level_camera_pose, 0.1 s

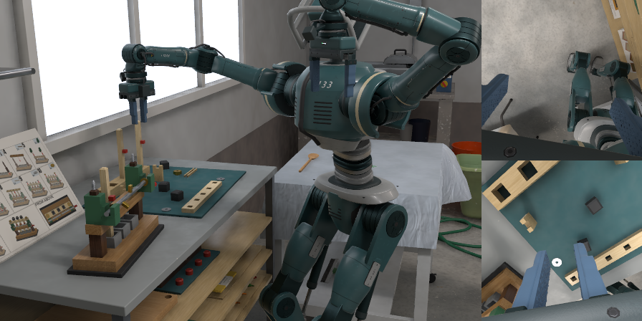R -333 345 1806, 1 100 -1, 63 0 78, 27. L 208 193 1338, 0 100 0, -52 0 85, 110. Base. Camera 613, -1 26 97, 100 2 0
R417586702501600499563500578027 L552548584500600500448500585110 B500500500

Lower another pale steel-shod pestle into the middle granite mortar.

R417586701501600500563500578027 L552548584500600500447500585110 B489494479
